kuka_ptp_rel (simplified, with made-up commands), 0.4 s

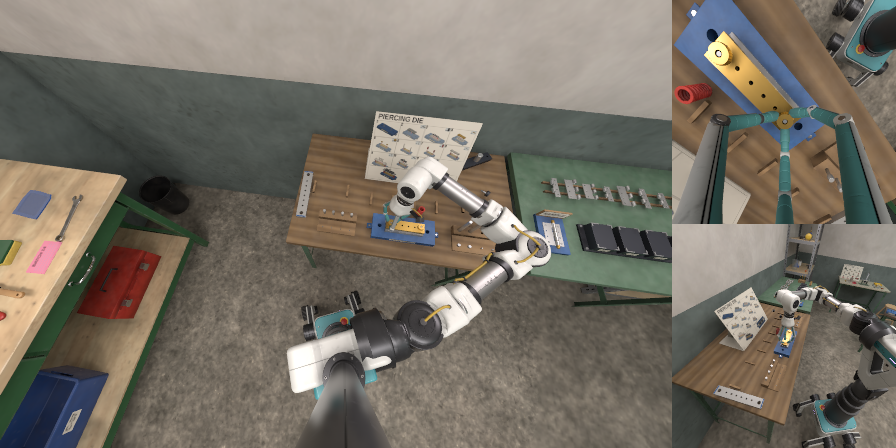R joints 86 79 -72 116 -88 98 133, 421 -338 69, -1 1 -100, 10 100 1, 20, tips 0 -15 198, 17 6 199, -13 10 199. Torso joints 258. Base. Camera 137 -26 937, 36 -9 -93, -26 -97 -1

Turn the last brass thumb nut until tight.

PTP_REL {A1 -0.45, A2 -0.13, A3 0.54, A4 0.09, A5 -0.12, A6 0.22, A7 15.34}
GRIP(28.8)
SET_index({index_x -2.3, index_y 4.2, index_z 0.6})
SET_middle({middle_x -0.5, middle_y -1.6, middle_z -0.1})
